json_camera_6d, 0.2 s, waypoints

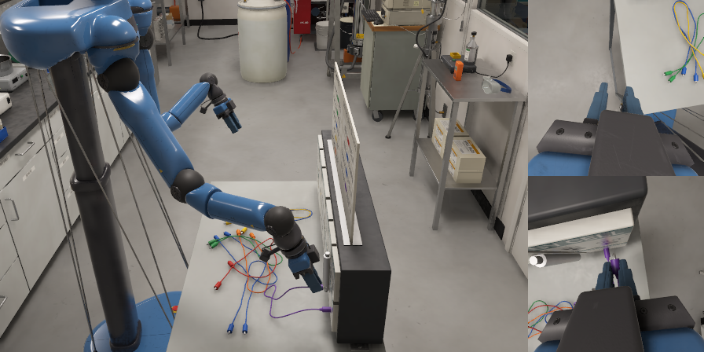R 137 288 1349, 45 79 42, -5 49 -87, 14. L -118 -202 2152, 49 83 27, -34 47 -82, 28. Base. Camera 1094, -3 -87 -49
{"right": {"position": [0.137, 0.288, 1.349], "rotation": [0.894, -0.369, -0.253, -0.045, 0.489, -0.871], "gripper": 0.014}, "left": {"position": [-0.118, -0.202, 2.152], "rotation": [0.801, -0.311, -0.511, -0.339, 0.467, -0.817], "gripper": 0.028}, "base": [0.000, 0.000, 0.000]}

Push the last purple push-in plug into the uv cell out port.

{"right": {"position": [0.138, 0.289, 1.350], "rotation": [0.895, -0.367, -0.253, -0.046, 0.489, -0.871], "gripper": 0.000}, "left": {"position": [-0.117, -0.202, 2.152], "rotation": [0.802, -0.311, -0.511, -0.339, 0.467, -0.817], "gripper": 0.028}, "base": [0.000, 0.000, 0.000]}
